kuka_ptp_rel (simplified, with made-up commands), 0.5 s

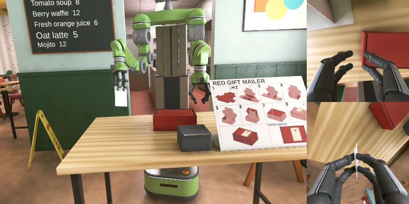R joints 6 -22 79 65 56 -131 -4, 534 -208 206, 32 11 -94, 61 74 29, 0, tips 18 -9 145, 18 1 144, -18 3 144, -18 -8 145. L joints 4 2 75 28 54 -139 146, 546 225 146, -7 -1 -100, 11 -99 0, 24, tips 18 20 147, 18 -20 147, -18 -20 147, -18 20 147. Torso joints 722. Base. Camera 1566 222 368, -95 -23 -22, -22 97 -4

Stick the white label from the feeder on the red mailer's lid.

R: PTP_REL {A1 -14.54, A2 -6.42, A3 -14.32, A4 23.80, A5 -17.66, A6 18.20, A7 -34.35}
R: SET_middle({middle_x 0.0, middle_y 1.3, middle_z 1.3})
L: PTP_REL {A1 0.01, A2 0.17, A3 -0.17, A4 -0.06, A5 -0.04, A6 0.06, A7 -0.05}
L: GRIP(24.0)
